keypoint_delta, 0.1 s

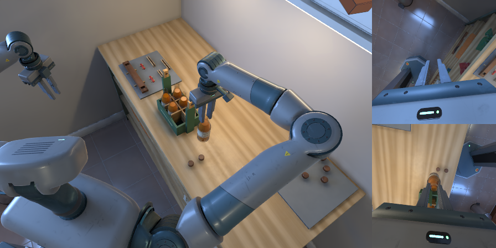R 80 742 531, 0 100 -1, -85 0 -53, 25. L -577 776 678, 0 100 0, 35 0 94, 24. Base. Camera 1034, 0 83 56, 100 0 0

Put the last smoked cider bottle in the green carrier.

R438490534478500488520500513 L499500500501500500501500500 B500500500
